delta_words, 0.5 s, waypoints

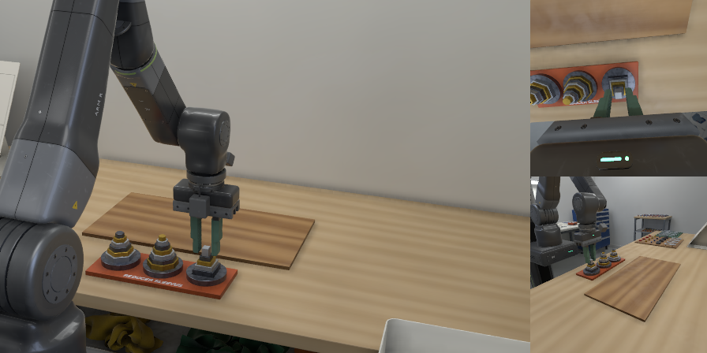R -90 603 1159, 0 100 0, 96 0 -28, 25. Base. Camera 1476, 1 37 93, 100 -3 0

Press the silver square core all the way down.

R left 1 up 13 close 18 B500500500
